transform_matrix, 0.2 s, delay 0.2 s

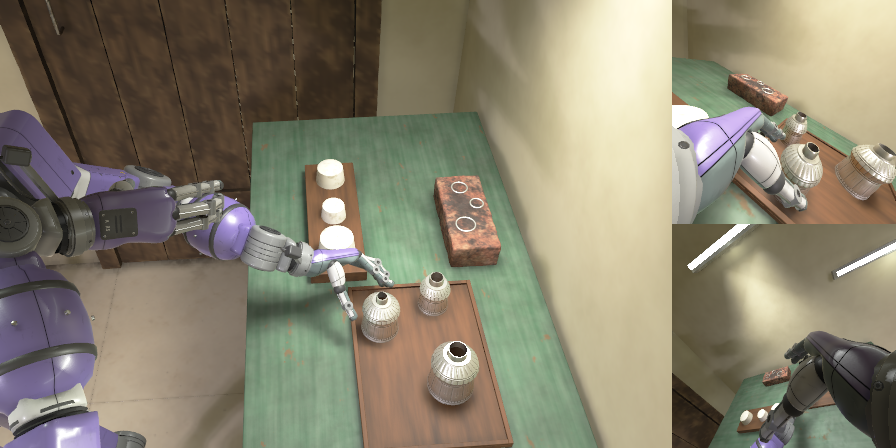R 359 90 491, 8 87 -49, 100 -7 4, 96, tips 15 -12 123, 21 106 124, 4 106 125, -13 107 122. L 618 253 75, 65 -50 -58, -61 -79 0, 89, tips 15 6 124, 21 -96 127, 4 -100 125, -12 -101 122. Base. Camera 619 -500 1060, -6 69 -72, 100 8 -1
right matrix: 0.003 0.997 0.079 0.359 0.493 -0.070 0.867 0.090 0.870 0.037 -0.492 0.491; gripper: 0.096; thumb: 0.015 -0.012 0.123; index: 0.021 0.106 0.124; middle: 0.004 0.106 0.125; ring: -0.013 0.107 0.122
left matrix: 0.457 -0.610 0.647 0.618 -0.352 -0.793 -0.498 0.253 0.817 0.000 -0.577 0.075; gripper: 0.089; thumb: 0.015 0.006 0.124; index: 0.021 -0.096 0.127; middle: 0.004 -0.100 0.125; ring: -0.012 -0.101 0.122
base: 0.000 0.000 0.000

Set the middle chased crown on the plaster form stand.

right matrix: 0.002 0.997 0.078 0.359 0.493 -0.069 0.867 0.090 0.870 0.037 -0.491 0.491
left matrix: 0.457 -0.607 0.649 0.638 -0.351 -0.794 -0.496 0.236 0.817 -0.001 -0.576 0.056; index: 0.021 -0.100 0.126; ring: -0.013 -0.101 0.122
